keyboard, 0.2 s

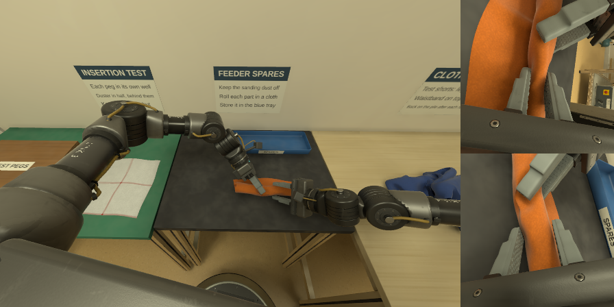R 165 542 312, -59 58 56, 4 -67 74, 38. L 110 542 321, 59 63 -50, -3 -60 -80, 18. Camera 573, 0 74 67, 100 0 0

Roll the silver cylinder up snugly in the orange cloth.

R> x24 L> k1 x6
